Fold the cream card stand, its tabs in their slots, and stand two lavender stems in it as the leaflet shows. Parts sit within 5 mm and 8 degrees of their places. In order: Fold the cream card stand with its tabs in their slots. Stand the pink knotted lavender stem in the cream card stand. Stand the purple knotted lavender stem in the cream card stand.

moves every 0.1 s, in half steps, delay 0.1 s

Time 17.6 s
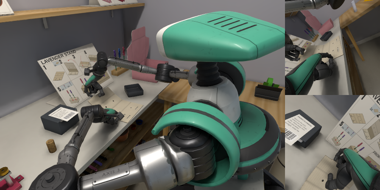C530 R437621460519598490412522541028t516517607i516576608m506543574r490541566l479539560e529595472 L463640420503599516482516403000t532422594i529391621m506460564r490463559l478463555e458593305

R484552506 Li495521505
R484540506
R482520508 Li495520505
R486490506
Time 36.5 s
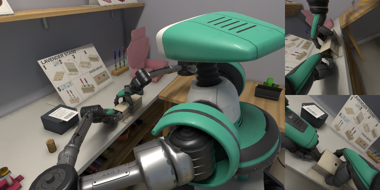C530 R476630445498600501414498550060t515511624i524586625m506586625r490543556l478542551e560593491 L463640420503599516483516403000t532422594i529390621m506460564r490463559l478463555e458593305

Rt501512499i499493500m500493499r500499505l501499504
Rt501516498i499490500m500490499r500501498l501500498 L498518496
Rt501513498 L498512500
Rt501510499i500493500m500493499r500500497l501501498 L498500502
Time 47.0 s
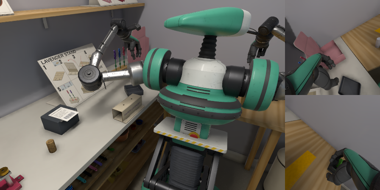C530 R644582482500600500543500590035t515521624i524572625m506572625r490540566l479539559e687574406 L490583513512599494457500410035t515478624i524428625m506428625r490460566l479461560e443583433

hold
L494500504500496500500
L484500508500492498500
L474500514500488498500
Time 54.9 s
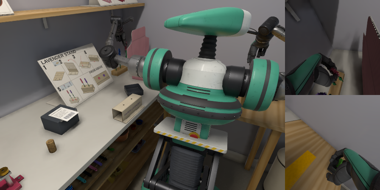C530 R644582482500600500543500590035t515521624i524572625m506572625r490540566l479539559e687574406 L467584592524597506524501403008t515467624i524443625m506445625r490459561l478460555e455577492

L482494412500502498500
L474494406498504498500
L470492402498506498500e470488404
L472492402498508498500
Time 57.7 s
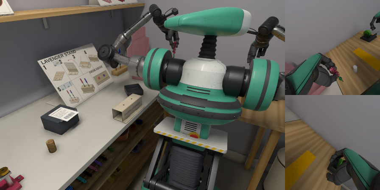C530 R644582482500600500543500590035t515521624i524572625m506572625r490540566l479539559e687574406 L545568510519597484438499422008t515467624i524443625m506445625r490459561l478460555e454574491

L590490492500516500500
L576494494500514500500
L554496496502510498500
L532496498502506498500
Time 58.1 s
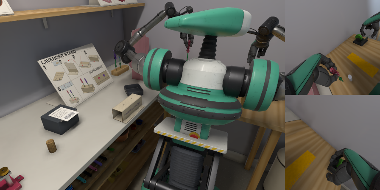C530 R644582482500600500543500590035t515521624i524572625m506572625r490540566l479539559e687575406 L566566508517597481428499431008t515467624i524443625m506445625r490459561l478460555e474574510

L514498498500504498500
hold
hold
hold
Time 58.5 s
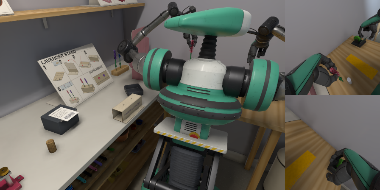C530 R644582482500600500543500590035t515521624i524572625m506572625r490540566l479539559e687575406 L569565508517597481426500432008t515467624i524443625m506445625r490459561l478460555e478574513

Lt501495499i499504499m500501500r500499499 B500500501
B500500506
B500499512
B499499519
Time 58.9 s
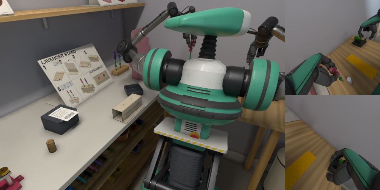C530 R643582483500600500542500591035t515521624i524572625m506572625r490540566l479539559e687575407 L568565508518597481427500431008t515467624i524443625m506445625r490458560l478460555e477574512

B499499526
L500498498 B499499532
B498499538
B498498544
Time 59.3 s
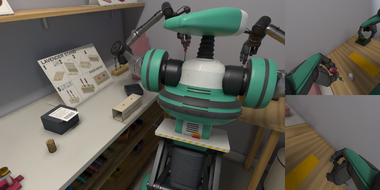C530 R637582489500600500534500594035t515521624i524572625m506572625r490540566l479539559e687575416 L560565508519597483433500426008t515467624i524443625m506445625r490458560l478460555e470574505

B498498550
B498498556
B497497560
L498500500 B497497565
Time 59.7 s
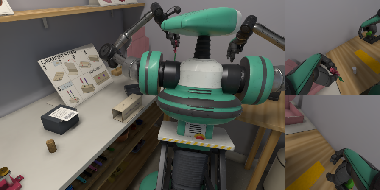C530 R623582500500600500519500598035t515521624i524572625m506572625r490540566l479539559e684575435 L544565507522597486446500416008t515467624i524443625m506445625r490458560l478460555e456574491

B497497569
B497497572
B497497576
B497497579
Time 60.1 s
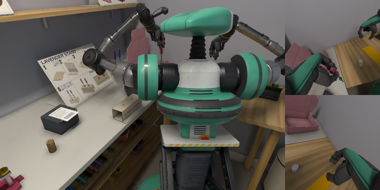C530 R605582509500600500501500600035t515521624i524572625m506572625r490540566l479539559e676575459 L526565501524597490462500407008t515467624i524443625m506445625r490458560l478460555e441574467

B497496581
B497496582
B497496584
B497497585
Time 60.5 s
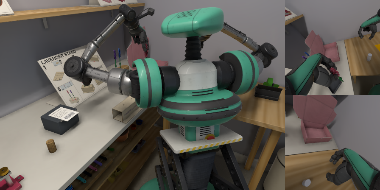C530 R579582517500600500477500597035t515521624i524572625m506572625r490540566l479539559e660575485 L504565490526597496486500401008t515467624i524443625m506445625r490458560l478460555e430574436

B497497584
B497497584
B497496583
B496496582
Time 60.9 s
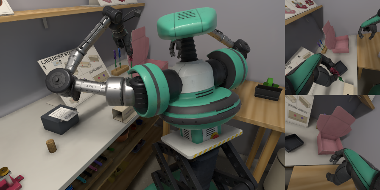C530 R547582517500600500450500586035t515521624i524572625m506572625r490540566l479539559e637575508 L482565470526597504515500401008t515467624i524443625m506445625r490458560l478460555e427574401

B496497580
B497497577
B498497574
B497497571
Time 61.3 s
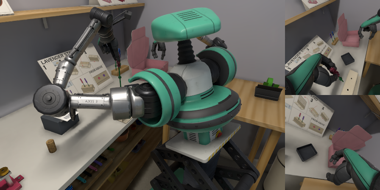C530 R521582510500600500431500572035t515521624i524572625m506572625r490540566l479539559e610575523 L470565449524597510538500407008t515467624i524443625m506445625r490458560l478460555e433574369

B497497566
B498497562
B498498557
B498498552
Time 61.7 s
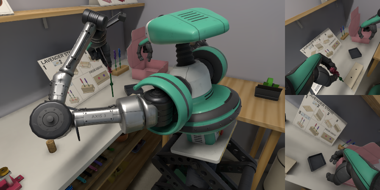C530 R502582500500600500418500557035t515521624i524572625m506572625r490540566l479539559e586575530 L464565430522597514555500417008t515467624i524443625m506445625r490458560l478460555e443574343

B498498547
B498498541
B498499535
B499499529
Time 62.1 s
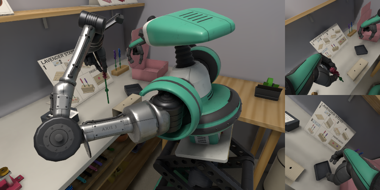C530 R490582491500600500411500545035t515521624i524572625m506572625r490540566l479539559e568575532 L462565416519597517566500425008t515467624i524443625m506445625r490458560l478460555e454574327

B499499522
B500499516
B500499509
hold
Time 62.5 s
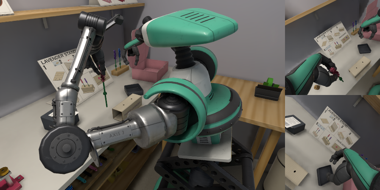C530 R485582486500600500408500540035t515521624i524572625m506572625r490540566l479539559e559575532 L461565410518597518571500429008t515467624i524443625m506445625r490458560l478460555e460574319

hold
hold
hold
R498500508502502500500 L504502510500504500500
R494498518502506498500 L508506524500508500500
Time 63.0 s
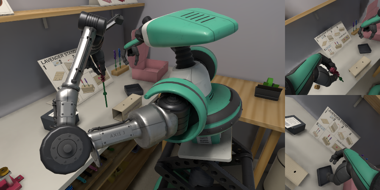C530 R485582486500600500408500539035t515521624i524572625m506572625r490540566l479539559e558575532 L461565410518597518571500429008t515467624i524443625m506445625r490458560l478460555e460574319

R490498530504512498500 L514510542500512500500
R484500542506518496500 L520514558500518500500
R480500554506522496500 L526520572498522500500
R478498562508524496500 L528522582500524502500
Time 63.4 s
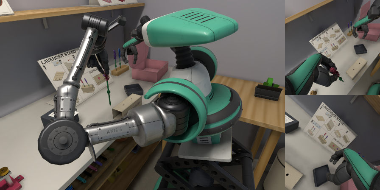C530 R483582492502600502412501547035t515521624i524572625m506572625r490540566l479539559e557575532 L464568418520597516564500423008t515467624i524443625m506445625r490458560l478460555e456574326

R476498566510526494500 L530524584500526502500
R476498564510526494500 L528524578500524500500
R480498558508522496500e494488498 L524522564500520500500
R484498548508518496500e502482500 L518518550502516500500
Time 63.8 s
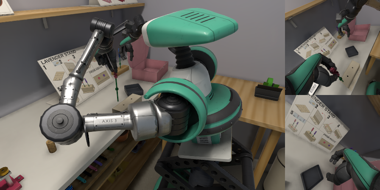C530 R478581507507600507423501563035t515521624i524572625m506572625r490540566l479539559e554574532 L470573436522597511548499412008t515467624i524443625m506445625r490458560l478460555e451575342

R490498534506514498500 L514512534502512500500e496500526
R492500520504508500500 L508508520
R496498510502504500500 L504502508500502502500
L502500502
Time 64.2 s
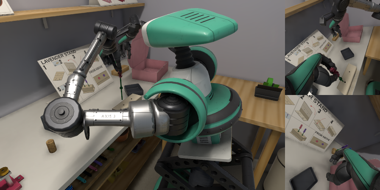C530 R475581515510599509430500571035t515521624i524572625m506572625r490540566l479539559e554572531 L473576444523597509540499408008t515467624i524443625m506445625r490458560l478460555e450575349

L500498500502500500500
hold
hold
hold
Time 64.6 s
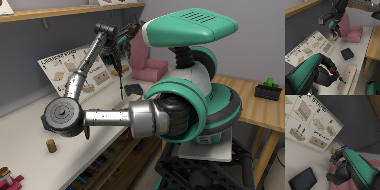C530 R475581515510599510430500572035t515521624i524572625m506572625r490540566l479539559e553572531 L474576444522597509540500408008t515467624i524443625m506445625r490458560l478460555e449576349

hold
L504502498
L508508496
L510510496
L510512494
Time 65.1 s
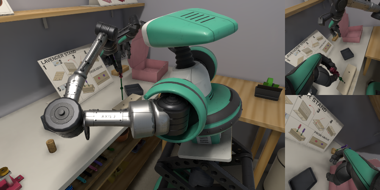C530 R475581515510599510430500572035t515521624i524572625m506572625r490540566l479539559e553572531 L474577444523597509540500408008t515467624i524443625m506445625r490458560l478460555e450576348

L506510496
L502508500
hold
hold
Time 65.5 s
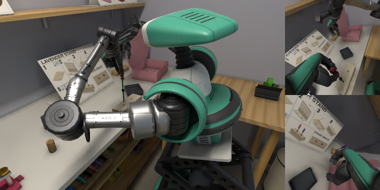C530 R475581515510599510430500572035t515521624i524572625m506572625r490540566l479539559e553572531 L476579443522597509540500408008t515467624i524443625m506445625r490458560l478460555e450577348

hold
L500504498
L498508500
L498512500
L498514500
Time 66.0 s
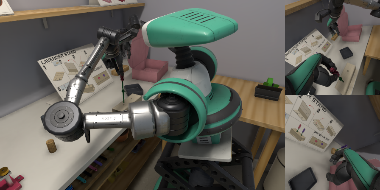C530 R475581515510599510430500572035t515521624i524572625m506572625r490540566l479539559e553572531 L475580444523597509540500408008t515467624i524443625m506445625r490458560l478460555e450578347

L500512500
L502510500
hold
L500502500
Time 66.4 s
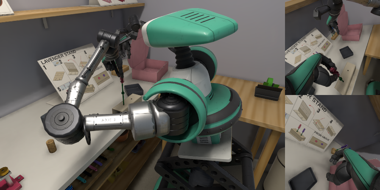C530 R475581515510599510430500572035t515521624i524572625m506572625r490540566l479539559e553572531 L475583444522597509540500408008t515467624i524443625m506445625r490458560l478460555e450579346

hold
hold
L500512500
L500526500
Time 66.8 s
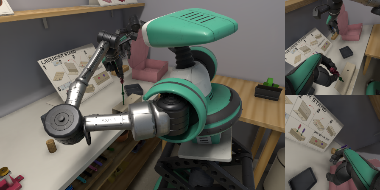C530 R475581515510599510430500572035t515521624i524572625m506572625r490540566l479539559e553572531 L475583444523597509540500408008t515467624i524443625m506445625r490458560l478460555e450580346

L502538498
L502544498
L500542500
L500534500
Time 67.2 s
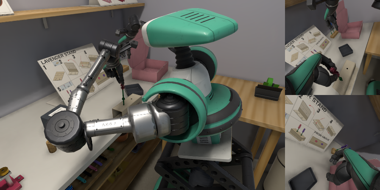C530 R475581515510599510430500572035t515521624i524572625m506572625r490540566l479539559e553572531 L475591444522597509540500408008t515467624i524443625m506445625r490458560l478460555e450584344

L502522500
L502512498
L500506498
L500502500
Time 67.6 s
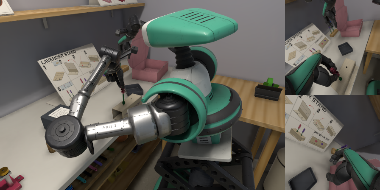C530 R475581515510599510430500572035t515521624i524572625m506572625r490540566l479539559e553572531 L475597443522597509540500408008t515467624i524443625m506445625r490458560l478460555e451587342

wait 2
L502500500
L502502500
L500502500
hold
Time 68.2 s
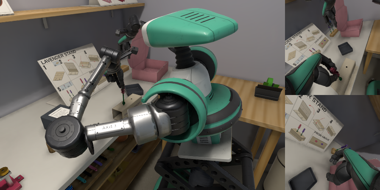C530 R475581515510599510430500572035t515521624i524572625m506572625r490540566l479539559e553572531 L475597444522597509540500408008t515467624i524443625m506445625r490458560l478460555e451587342

hold
hold
L502502500
L502504500
L500504498
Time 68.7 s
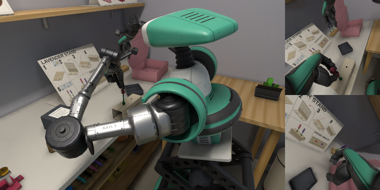C530 R475581515510599510430500572035t515521624i524572625m506572625r490540566l479539559e553572531 L475598444522597509540500408008t515467624i524443625m506445625r490458560l478460555e451587342

hold
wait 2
L500502500
hold
L500502500
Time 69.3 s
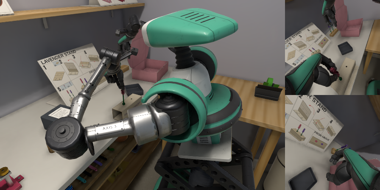C530 R475581515510599510430500572035t515521624i524572625m506572625r490540566l479539559e553572531 L475598444522597509540500408008t515467624i524443625m506445625r490458560l478460555e451588342

hold
hold
hold
L502502500
L502504500
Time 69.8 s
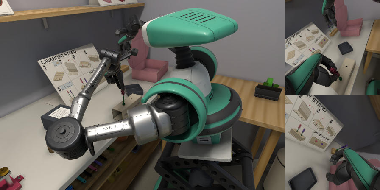C530 R475581515510599510430500572035t515521624i524572625m506572625r490540566l479539559e553572531 L475599444522597509540500408008t515467624i524443625m506445625r490458560l478460555e451588342

hold
hold
L504500500
L508500500
L504500496
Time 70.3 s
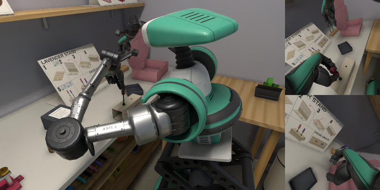C530 R475581515510599510430500572035t515521624i524572625m506572625r490540566l479539559e553572531 L476599444522597509540500408008t515467624i524443625m506445625r490458560l478460555e451588342

L496502492
L490502496
L490502504
L496502510
